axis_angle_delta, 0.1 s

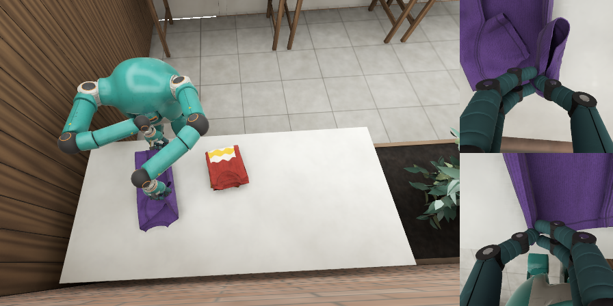R 304 85 856, 0 9 -100, 7 -99 -9, 0, tips 0 -6 143, 12 6 145, -12 6 145. L 600 137 928, 0 5 -100, -18 98 5, 0, tips 0 6 143, 12 -7 146, -12 -6 145. Base. Camera 899 471 1963, -43 -2 -90, 4 100 -4

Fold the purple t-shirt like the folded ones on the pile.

right position: 0.2 -0.7 -0.1; rotation: 0.98 0.18 0.04 1.2; thumb: 0.0 0.6 -0.3; index: 0.0 -0.5 -0.2; middle: 0.0 -0.7 -0.3
left position: 0.4 -2.1 -0.6; rotation: 0.99 0.17 0.00 1.8; gripper: 0.1; thumb: 0.0 -0.7 -0.4; index: 0.0 0.7 -0.3; middle: 0.0 0.7 -0.3
base: 0.0 0.0 0.0
